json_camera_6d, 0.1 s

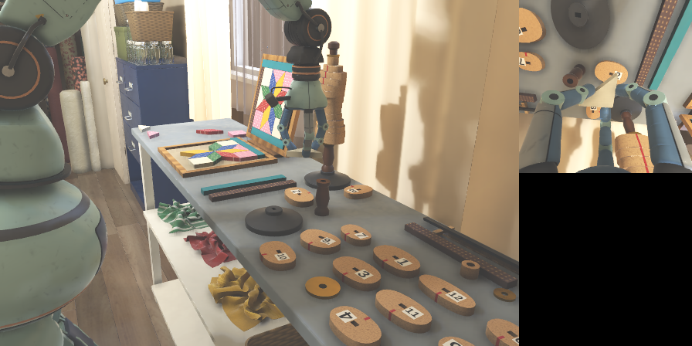R 98 -56 949, 1 94 33, -7 -33 94, 35, tips 0 -26 147, 22 12 146, -22 13 146. Base. Camera 394, -1 -94 -33
{"arm": {"position": [0.098, -0.056, 0.949], "rotation": [-0.998, 0.030, -0.060, -0.067, -0.331, 0.941], "gripper": 0.035, "thumb": [0.000, -0.026, 0.147], "index": [0.022, 0.012, 0.146], "middle": [-0.022, 0.013, 0.146]}, "base": [0.000, 0.000, 0.000]}

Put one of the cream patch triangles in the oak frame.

{"arm": {"position": [0.063, -0.072, 0.995], "rotation": [-0.979, 0.076, -0.191, -0.205, -0.324, 0.924], "gripper": 0.020, "thumb": [0.000, -0.025, 0.145], "index": [0.020, 0.011, 0.145], "middle": [-0.020, 0.011, 0.145]}, "base": [0.000, 0.000, 0.000]}
